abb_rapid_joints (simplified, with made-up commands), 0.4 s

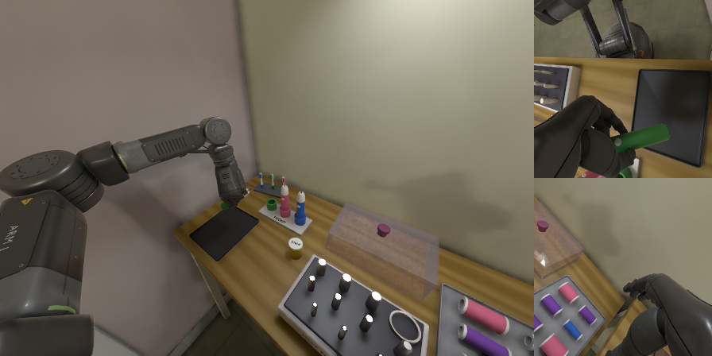R joints 63 82 -8 125 -92 101 -144, 380 -373 257, 0 0 -100, 100 0 0, 96, tips 15 -12 123, 21 106 124, 4 106 125, -13 107 122, -28 104 102. L joints 124 57 -108 89 115 -91 -120, 514 337 137, 45 13 -88, 74 49 45, 10, tips 15 -30 124, 15 -65 125, 6 -45 63, -10 -43 56, -22 -42 51. Torso joints 179. Base. Head 24 25. Camera 163 38 500, 74 38 -55, 41 -91 -7
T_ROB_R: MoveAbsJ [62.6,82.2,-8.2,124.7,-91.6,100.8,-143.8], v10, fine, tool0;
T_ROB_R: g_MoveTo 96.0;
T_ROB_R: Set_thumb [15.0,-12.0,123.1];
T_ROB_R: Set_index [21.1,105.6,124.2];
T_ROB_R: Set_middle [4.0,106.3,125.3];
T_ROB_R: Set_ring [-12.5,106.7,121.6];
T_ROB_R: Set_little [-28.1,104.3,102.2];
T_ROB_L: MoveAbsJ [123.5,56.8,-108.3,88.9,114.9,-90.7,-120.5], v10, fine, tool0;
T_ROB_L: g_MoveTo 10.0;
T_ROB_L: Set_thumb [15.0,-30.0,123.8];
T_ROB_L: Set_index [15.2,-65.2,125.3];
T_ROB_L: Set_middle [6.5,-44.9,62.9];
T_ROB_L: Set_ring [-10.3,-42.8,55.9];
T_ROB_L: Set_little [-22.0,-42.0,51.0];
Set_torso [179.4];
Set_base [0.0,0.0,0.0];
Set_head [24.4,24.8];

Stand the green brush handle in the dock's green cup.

T_ROB_R: MoveAbsJ [62.8,82.1,-8.2,124.6,-91.6,100.9,-143.8], v10, fine, tool0;
T_ROB_L: MoveAbsJ [122.2,61.2,-105.2,90.8,119.2,-78.6,-115.1], v80, fine, tool0;
T_ROB_L: g_MoveTo 0.0;
T_ROB_L: Set_thumb [16.2,-45.3,118.9];
T_ROB_L: Set_index [17.6,-49.2,120.2];
T_ROB_L: Set_middle [6.4,-44.6,63.6];
T_ROB_L: Set_ring [-10.5,-43.2,55.7];
T_ROB_L: Set_little [-21.6,-41.9,51.0];
Set_base [0.0,-0.1,0.0];
